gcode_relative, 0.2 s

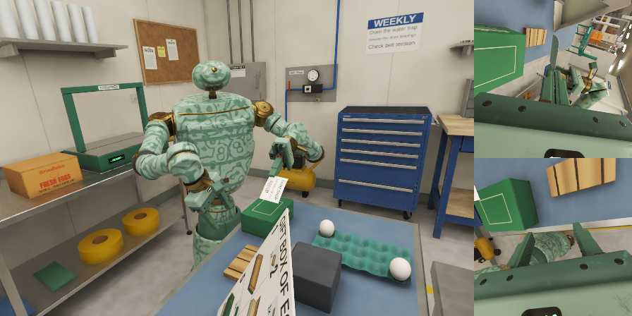R 619 -118 118, -9 42 -91, 61 -69 -38, 66. L 567 72 191, 57 -68 -45, 29 -35 89, 0. Base. Camera 1261 -249 501, -91 27 -31, 30 95 -6

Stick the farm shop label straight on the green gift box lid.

T2 G91 G1 X-36.8 Y8.0 Z-13.0 A-0.1 B0.2 C-0.2 S0.4
